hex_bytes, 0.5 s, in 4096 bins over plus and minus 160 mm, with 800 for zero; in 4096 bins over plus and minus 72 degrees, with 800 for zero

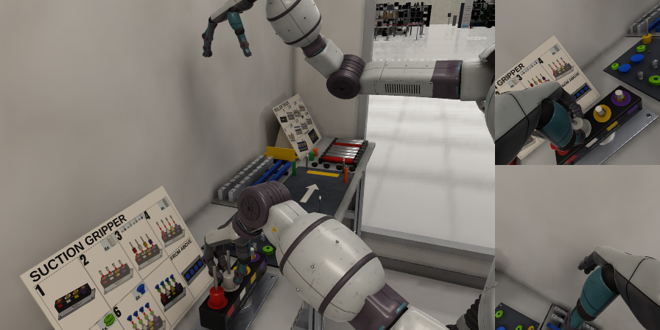R -69 88 1225, 0 100 0, -91 0 42, 119, tips 21 -14 152, 30 130 154, 6 130 155. L -64 560 733, 1 100 -2, 84 -1 -54, 21, tips 21 -37 153, 34 -78 155, 9 -78 154. Base. Camera 670, -1 36 93, 100 4 0

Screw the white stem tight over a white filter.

80080080080080080000080080080080080080080080080080180780180A7FAD7AF317E88CC85281079B8228077AC82B800800800
